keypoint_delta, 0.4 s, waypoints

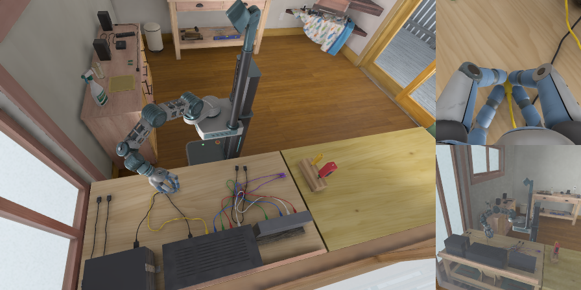R -167 1035 422, 70 67 -24, -68 53 -52, 18, tips 0 -17 156, 14 0 155, 0 20 156, -20 0 156. Base. Camera 1083, 5 82 57, 100 -7 0

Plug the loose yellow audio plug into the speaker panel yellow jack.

R500480500489508492511492508t500500500i500500500m500495499r505500498 B500500500
